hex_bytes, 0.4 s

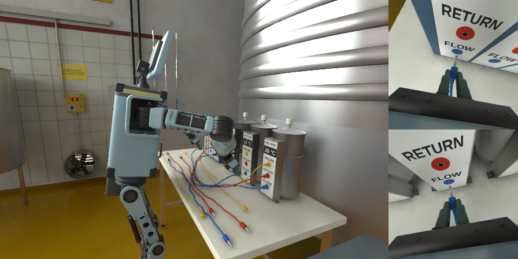R 276 479 1087, 52 83 19, 35 0 -94, 15. L 58 479 1653, 52 83 21, 37 0 -93, 15. Base. Camera 546, 0 18 98, 100 -1 0

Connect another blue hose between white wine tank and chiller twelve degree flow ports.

894803862811823808FFF8917FB866800800800FFF800800800
